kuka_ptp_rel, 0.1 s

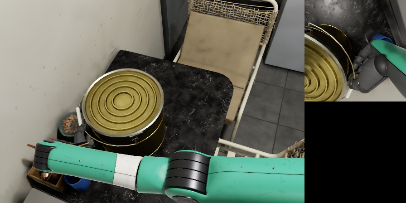R joints -9 60 29 -29 -80 -104, 875 -43 238, 41 -83 -38, -15 35 -93, 30, tips 22 33 154, 30 83 154, 6 83 154. Camera 401 253 1089, 29 -49 -83, -92 -38 -10

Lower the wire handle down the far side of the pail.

PTP_REL {A1 -0.93, A2 -1.12, A3 -0.24, A4 -1.96, A5 -0.61, A6 -0.93}
GRIP(29.8)
